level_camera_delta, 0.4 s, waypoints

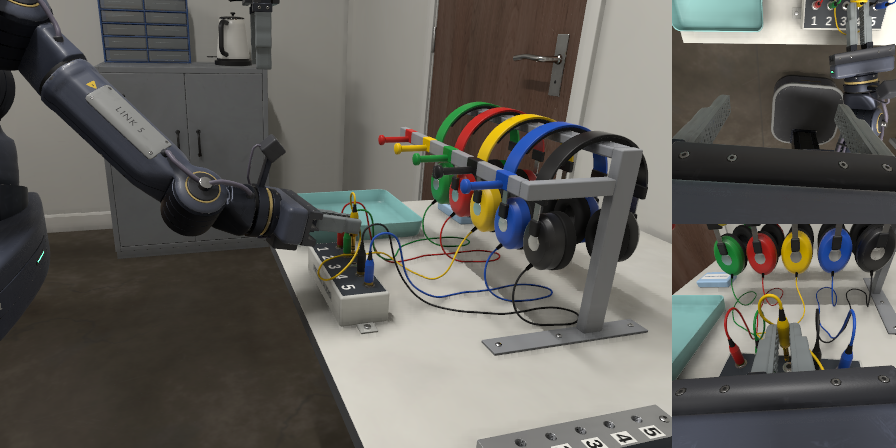R 25 259 714, 87 25 42, 44 0 -90, 11. L -110 41 819, 0 100 0, 20 0 -98, 110. Camera 371, 1 34 94, 100 -3 0

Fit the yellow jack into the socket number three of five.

R501515500499500499489 L500500500500500500500
